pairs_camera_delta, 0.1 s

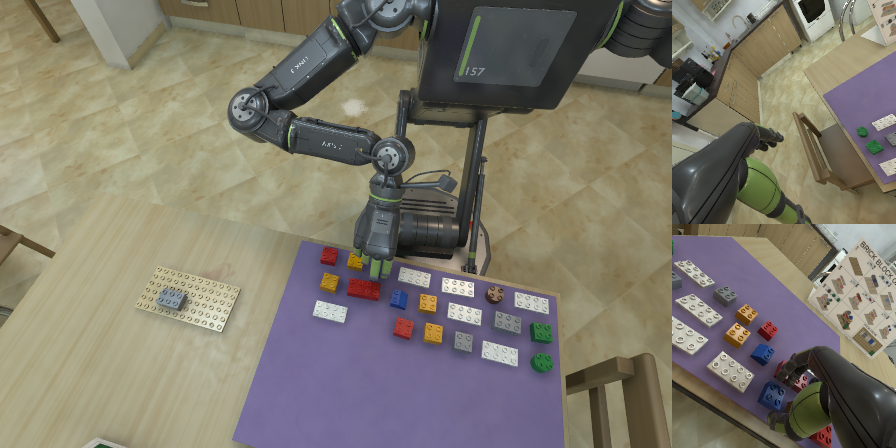R 92 74 766, 0 53 85, -22 83 -52, 39, tips 15 20 124, 24 74 125, 6 74 125, -10 40 66, -21 39 60. L 551 26 491, 0 53 85, 11 -84 53, 96, tips 15 12 123, 21 -106 124, 4 -106 125, -13 -107 122, -28 -104 102. Base. Camera 738, -1 -53 -85

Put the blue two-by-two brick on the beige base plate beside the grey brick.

R: position x=-1 y=+10 z=+11 rotation rx=-0.4 ry=+0.0 rz=+0.0 grip=-9 thumb thumb_x=+0 thumb_y=+5 thumb_z=+0 index index_x=+0 index_y=-2 index_z=+0 middle middle_x=+0 middle_y=-3 middle_z=+0 ring ring_x=+0 ring_y=+0 ring_z=+0 little little_x=+0 little_y=+0 little_z=+0 | L: position x=+0 y=+0 z=+0 | base forward=+0 left=+0 turn_left=+0.0
